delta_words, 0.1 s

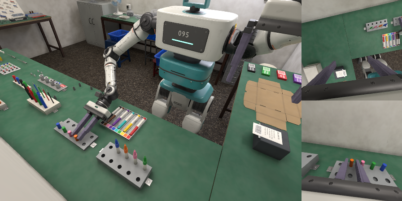R -320 567 406, -49 34 -80, -85 0 52, 29. L 270 190 287, 0 100 0, -82 0 57, 128. Base. Camera 604, 2 65 76, 100 -3 0

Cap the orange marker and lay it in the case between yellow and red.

R right 0 tipaway 0 close 29 L right 0 B500500500
